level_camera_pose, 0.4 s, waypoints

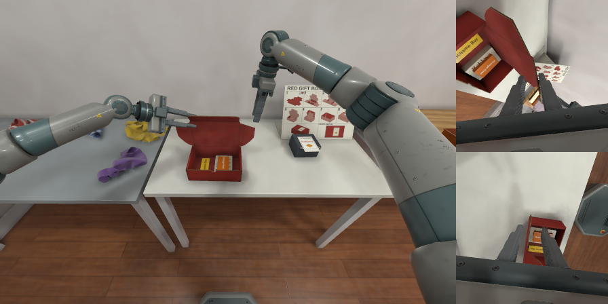R 118 374 610, -11 99 0, -3 0 -100, 40. L -145 383 586, 76 48 44, 2 -69 72, 30. Base. Head 0 43. Camera 1436, 0 69 72, 100 0 0
R529594403489599500497500400040 L464596396576548544502431572030 B500500500 E500500

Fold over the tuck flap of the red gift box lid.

R529593402489599501497500400040 L459592394575550543502433574030
